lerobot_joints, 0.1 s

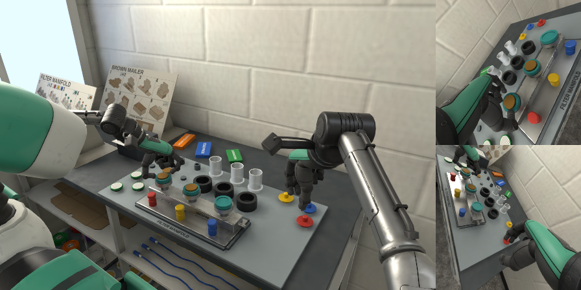R joints 132 74 -103 108 109 -68 -7, 493 -259 186, 1 0 -100, 75 66 0, 34, tips 15 22 124, 24 71 126, 6 72 125, -10 40 66, -22 39 60. L joints 124 61 -109 121 80 -56 36, 494 144 86, 0 1 -100, -88 47 1, 26, tips 16 -18 106, 16 -75 108, 6 -43 73, -9 -39 63, -21 -39 56. Torso joints 219. Base. Camera -7 -434 564, 71 54 -45, 59 -81 -2
{"right_j1.pos": 131.9, "right_j2.pos": 74.1, "right_j3.pos": -103.0, "right_j4.pos": 107.8, "right_j5.pos": 108.7, "right_j6.pos": -68.2, "right_j7.pos": -7.4, "right_grip.pos": 35, "right_thumb_x.pos": 15.3, "right_thumb_y.pos": 22.3, "right_thumb_z.pos": 124.3, "right_index_x.pos": 23.5, "right_index_y.pos": 71.0, "right_index_z.pos": 125.6, "right_middle_x.pos": 6.1, "right_middle_y.pos": 71.5, "right_middle_z.pos": 124.9, "right_ring_x.pos": -9.7, "right_ring_y.pos": 39.9, "right_ring_z.pos": 66.2, "right_little_x.pos": -21.6, "right_little_y.pos": 38.8, "right_little_z.pos": 59.8, "left_j1.pos": 123.9, "left_j2.pos": 61.5, "left_j3.pos": -109.3, "left_j4.pos": 121.0, "left_j5.pos": 80.3, "left_j6.pos": -55.6, "left_j7.pos": 36.2, "left_grip.pos": 27, "left_thumb_x.pos": 16.0, "left_thumb_y.pos": -18.3, "left_thumb_z.pos": 106.4, "left_index_x.pos": 16.2, "left_index_y.pos": -75.4, "left_index_z.pos": 108.1, "left_middle_x.pos": 6.5, "left_middle_y.pos": -43.3, "left_middle_z.pos": 72.8, "left_ring_x.pos": -9.4, "left_ring_y.pos": -39.0, "left_ring_z.pos": 62.7, "left_little_x.pos": -21.3, "left_little_y.pos": -38.5, "left_little_z.pos": 56.1, "t1.pos": 218.8, "forward.pos": 0.0, "left.pos": 0.0, "turn_left.pos": 0.0}

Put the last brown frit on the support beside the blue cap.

{"right_j1.pos": 131.9, "right_j2.pos": 74.1, "right_j3.pos": -103.0, "right_j4.pos": 107.8, "right_j5.pos": 108.7, "right_j6.pos": -68.2, "right_j7.pos": -7.4, "right_grip.pos": 35, "right_thumb_x.pos": 15.3, "right_thumb_y.pos": 22.5, "right_thumb_z.pos": 124.2, "right_index_x.pos": 23.6, "right_index_y.pos": 70.6, "right_index_z.pos": 125.2, "right_middle_x.pos": 6.0, "right_middle_y.pos": 71.2, "right_middle_z.pos": 124.8, "right_ring_x.pos": -9.6, "right_ring_y.pos": 39.9, "right_ring_z.pos": 65.8, "right_little_x.pos": -21.3, "right_little_y.pos": 39.2, "right_little_z.pos": 59.5, "left_j1.pos": 123.9, "left_j2.pos": 61.5, "left_j3.pos": -109.3, "left_j4.pos": 121.0, "left_j5.pos": 80.3, "left_j6.pos": -55.6, "left_j7.pos": 36.2, "left_grip.pos": 27, "left_thumb_x.pos": 16.0, "left_thumb_y.pos": -18.3, "left_thumb_z.pos": 106.2, "left_index_x.pos": 16.2, "left_index_y.pos": -75.5, "left_index_z.pos": 108.1, "left_middle_x.pos": 6.5, "left_middle_y.pos": -43.3, "left_middle_z.pos": 73.5, "left_ring_x.pos": -9.4, "left_ring_y.pos": -39.0, "left_ring_z.pos": 64.7, "left_little_x.pos": -20.9, "left_little_y.pos": -38.9, "left_little_z.pos": 58.6, "t1.pos": 218.8, "forward.pos": 0.0, "left.pos": 0.1, "turn_left.pos": 0.0}
